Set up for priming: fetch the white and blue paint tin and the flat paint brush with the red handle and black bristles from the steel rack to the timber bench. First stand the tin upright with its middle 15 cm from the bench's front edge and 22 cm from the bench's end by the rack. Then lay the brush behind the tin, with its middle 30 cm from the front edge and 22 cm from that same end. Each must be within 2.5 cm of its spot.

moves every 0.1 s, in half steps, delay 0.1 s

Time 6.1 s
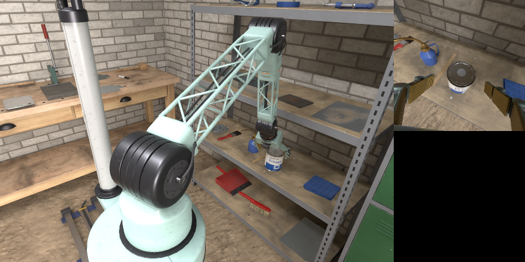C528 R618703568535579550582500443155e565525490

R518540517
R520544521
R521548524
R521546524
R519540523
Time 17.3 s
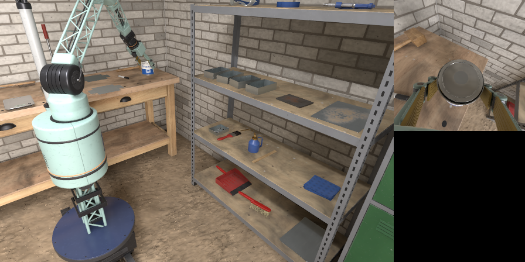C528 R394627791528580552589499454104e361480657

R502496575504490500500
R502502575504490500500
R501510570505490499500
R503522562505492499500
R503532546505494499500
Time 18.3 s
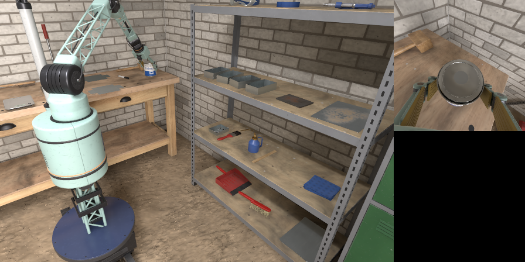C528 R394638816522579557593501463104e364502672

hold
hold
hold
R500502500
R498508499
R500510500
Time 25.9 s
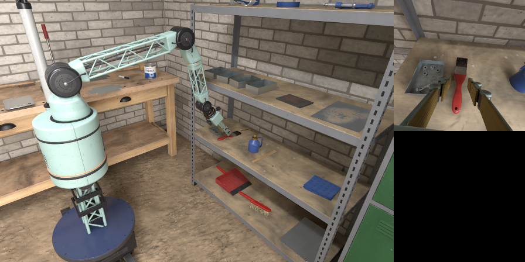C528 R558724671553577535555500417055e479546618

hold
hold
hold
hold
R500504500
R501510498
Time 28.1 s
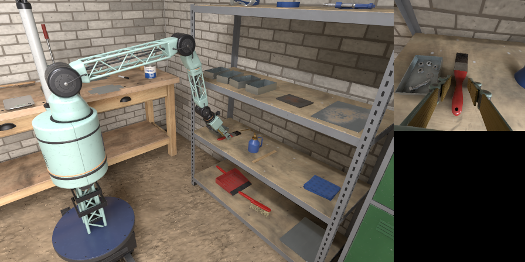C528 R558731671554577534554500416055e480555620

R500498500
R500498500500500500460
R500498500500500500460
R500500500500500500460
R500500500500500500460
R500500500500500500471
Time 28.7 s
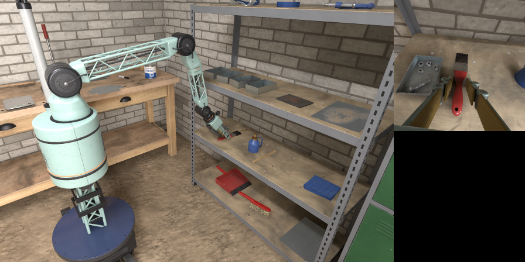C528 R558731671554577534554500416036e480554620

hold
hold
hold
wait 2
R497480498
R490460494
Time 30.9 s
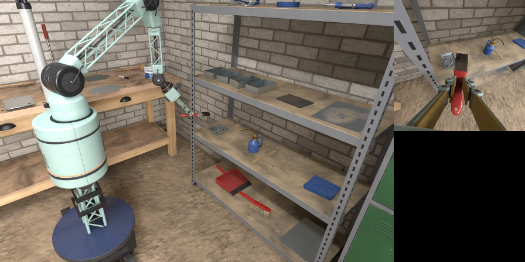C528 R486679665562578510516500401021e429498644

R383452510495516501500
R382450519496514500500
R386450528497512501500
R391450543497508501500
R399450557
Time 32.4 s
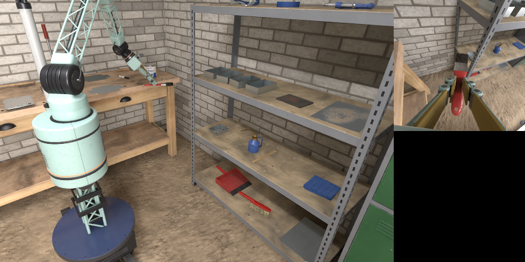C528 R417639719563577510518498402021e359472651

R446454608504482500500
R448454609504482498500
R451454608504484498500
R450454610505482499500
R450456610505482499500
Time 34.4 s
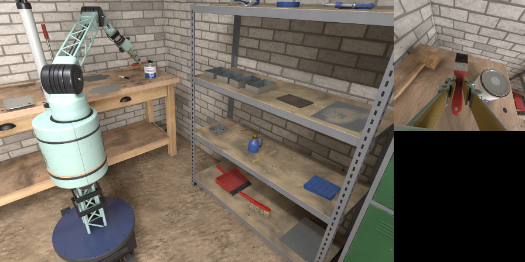C528 R365628833545577544572498430021e335523682

R500582523
R501572514
R501558505
R503542502500498500500
R503524499500498500500
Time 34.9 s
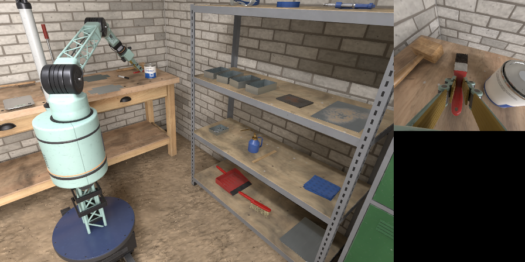C528 R364647838543577547574500433021e336539687

hold
hold
hold
hold
R500504500
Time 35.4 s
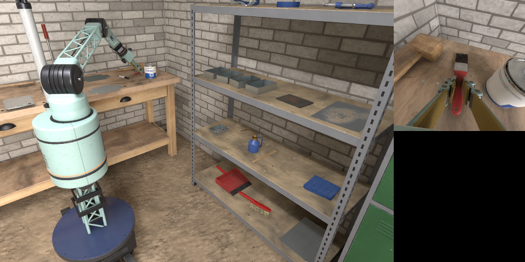C528 R365649838543577548574500433021e336540688

R498510499
R499512497
R501510498
R500510500
R500512500
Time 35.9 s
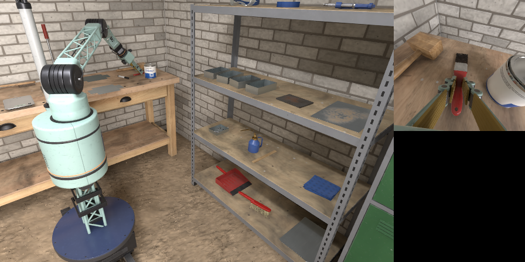C528 R365652837543577548575500433021e336541688

R500512500
R500514500
R500500500
hold
hold
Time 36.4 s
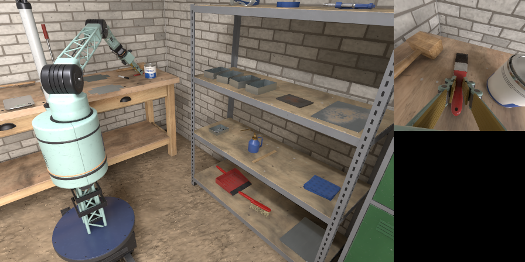C528 R364652837543577548575500433021e336542688

hold
hold
hold
R500500500500500500528
hold
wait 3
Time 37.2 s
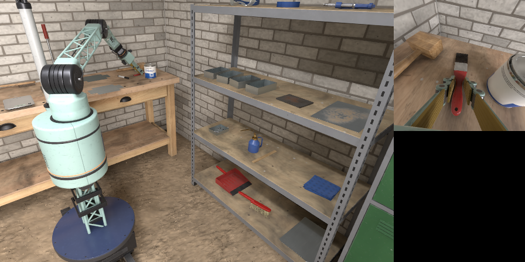C528 R365652837543577548575500433037e336542688

hold
hold
hold
R499484497
R498466496
R496444491
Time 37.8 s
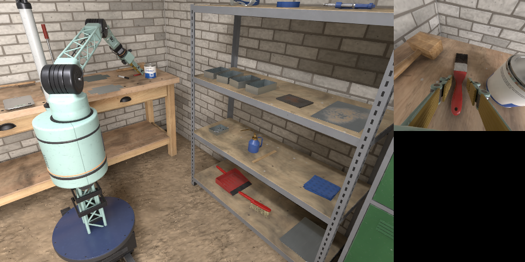C528 R364650837543576548575500433049e336541688

R496436486499500502512
R496424479
R497414470497500501525
R495412460
R498414452497502501515
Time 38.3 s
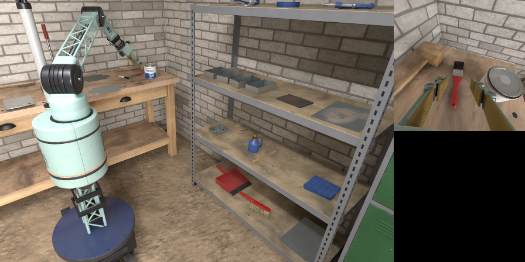C528 R363630832542576549575501434074e336523682

R499422446
R498430443496502500507
R498442443496502500500
R499452446
R502462453
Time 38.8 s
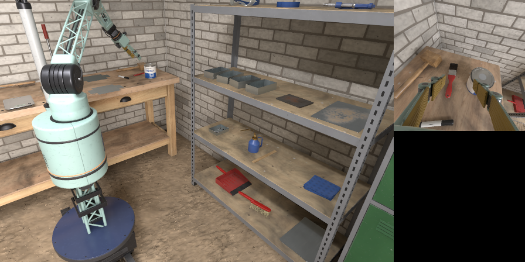C528 R363611817543576549575501434090e336498670

R501470459
R501480466
R501486475
R501492487
hold
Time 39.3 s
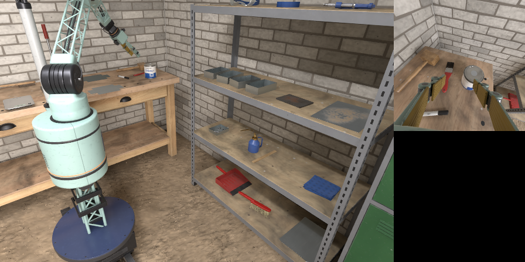C528 R363605808543576549575500434090e336486662

hold
hold
hold
hold
hold
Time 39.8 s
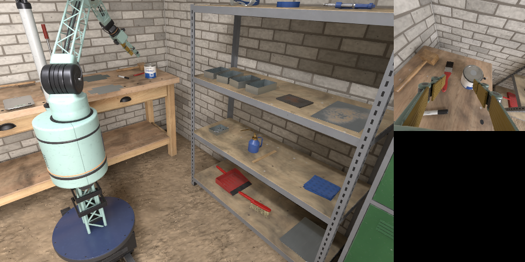C528 R363605807543577548574500433090e336486662

hold
hold
hold
hold
hold
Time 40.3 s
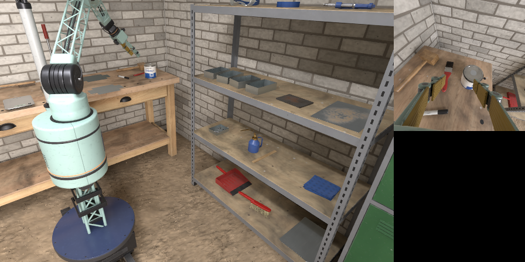C528 R363605807543577547574500433090e336486662

done
